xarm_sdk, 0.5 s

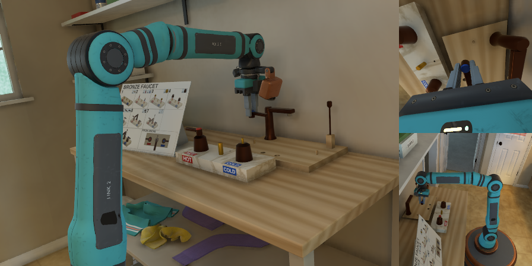R 711 122 148, 0 5 -100, 100 8 0, 21. Base. Camera -113 -763 382, 54 81 -23, 81 -58 -11
arm.set_servo_cartesian([710.8, 121.6, 148.4, 179.7, -3.0, 94.4])
arm.set_gripper_position(162)
base.move(0.0, 0.0, 0.0)

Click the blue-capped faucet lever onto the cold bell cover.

arm.set_servo_cartesian([592.0, 31.7, 160.7, 179.9, -0.8, 94.9])
arm.set_gripper_position(77)
base.move(0.1, 0.0, 0.0)
